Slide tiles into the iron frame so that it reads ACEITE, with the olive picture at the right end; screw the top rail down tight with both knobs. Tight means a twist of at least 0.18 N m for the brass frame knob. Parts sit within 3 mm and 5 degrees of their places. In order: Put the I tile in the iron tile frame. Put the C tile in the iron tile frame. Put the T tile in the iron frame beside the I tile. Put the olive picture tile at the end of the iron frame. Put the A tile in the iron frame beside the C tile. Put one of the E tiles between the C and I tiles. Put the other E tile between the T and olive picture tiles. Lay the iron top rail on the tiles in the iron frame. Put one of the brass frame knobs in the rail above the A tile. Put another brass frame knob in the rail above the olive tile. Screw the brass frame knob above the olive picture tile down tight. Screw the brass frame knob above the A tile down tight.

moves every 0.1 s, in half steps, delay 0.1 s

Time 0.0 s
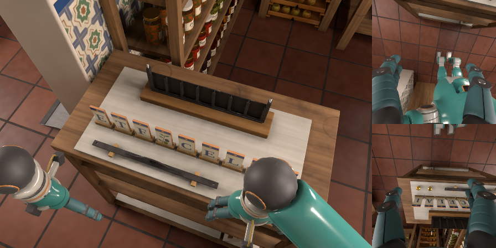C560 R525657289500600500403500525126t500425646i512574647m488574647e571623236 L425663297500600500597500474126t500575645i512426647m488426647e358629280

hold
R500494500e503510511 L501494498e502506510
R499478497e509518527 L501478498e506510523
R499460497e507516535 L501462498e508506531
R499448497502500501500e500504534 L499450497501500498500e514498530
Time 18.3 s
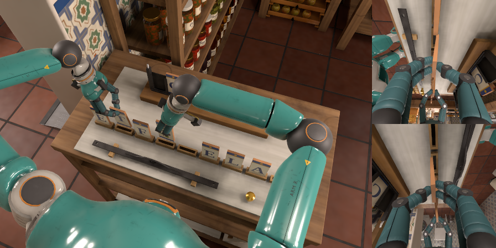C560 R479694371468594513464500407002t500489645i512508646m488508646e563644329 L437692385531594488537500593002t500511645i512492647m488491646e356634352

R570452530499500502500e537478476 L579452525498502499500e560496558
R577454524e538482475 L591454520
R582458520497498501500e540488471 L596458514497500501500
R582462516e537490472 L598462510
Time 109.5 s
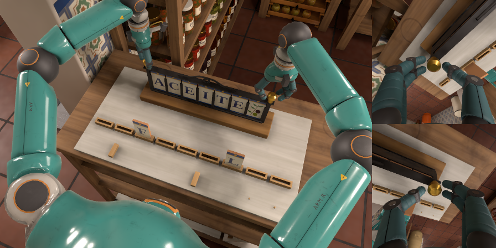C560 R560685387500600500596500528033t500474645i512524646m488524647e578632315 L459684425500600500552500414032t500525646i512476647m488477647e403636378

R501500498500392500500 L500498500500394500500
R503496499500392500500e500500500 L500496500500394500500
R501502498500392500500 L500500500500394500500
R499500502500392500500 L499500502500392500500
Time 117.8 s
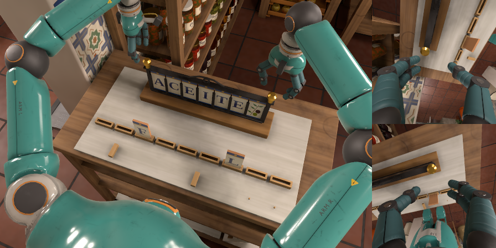C560 R556665377500600501583500444055t500464645i512536646m488535646e581620306 L455663414500600500483500401055t500537646i512465647m488465647e395628374

R472490429e526482455 L472488429
R480492447e517486468 L478492446
R486494466 L486494466
R493500483 L494498486
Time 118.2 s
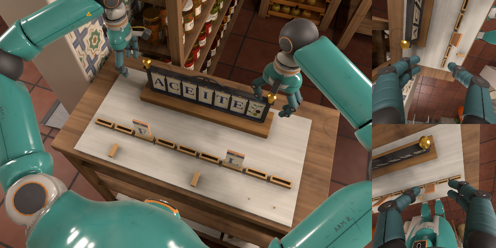C560 R550662363500600501583500444055t500464645i512536646m488535646e586618298 L449661400500600501483501401055t500537646i512465647m488465647e385626370

L497500496
L500500500
hold
hold
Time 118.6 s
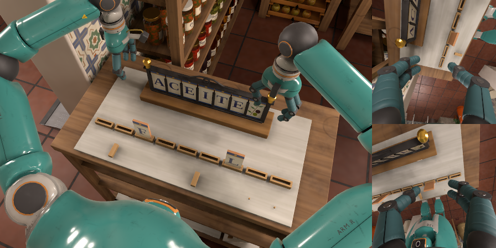C560 R550663362500600501583500444055t500464645i512536646m488535646e586618298 L449661399500600500483500401055t500537646i512465647m488465647e385626370

hold
hold
hold
hold
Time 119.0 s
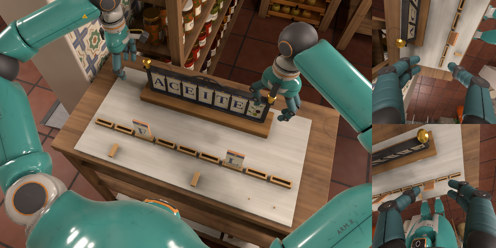C560 R550663362500600500583500444055t500464645i512536646m488535646e586618298 L449661399500600500483500401055t500537646i512465647m488465647e385626370

hold
hold
hold
hold
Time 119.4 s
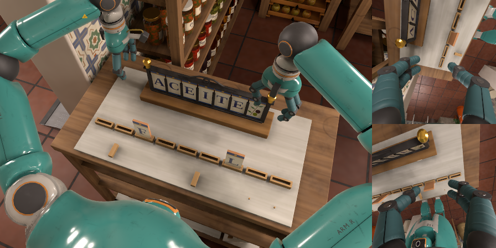C560 R550663362500600500583500444055t500464645i512536646m488535646e586618298 L449661399500600500483500401055t500537646i512465647m488465647e385626370

done
